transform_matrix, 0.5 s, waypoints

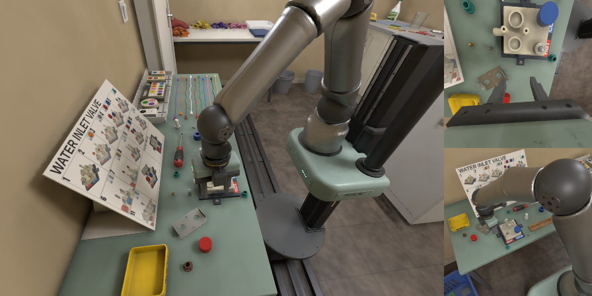R 475 219 915, -1 0 -100, -99 -14 1, 50. Base. Camera 515 555 1379, -11 -73 -67, -99 13 3
matrix: 0.142 -0.990 -0.006 0.475 -0.990 -0.142 -0.001 0.219 0.001 0.006 -1.000 0.915; gripper: 0.050
base: 0.000 0.000 0.000

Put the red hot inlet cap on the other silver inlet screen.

matrix: 0.877 -0.480 0.000 0.501 -0.480 -0.877 0.000 0.292 0.000 0.000 -1.000 0.904
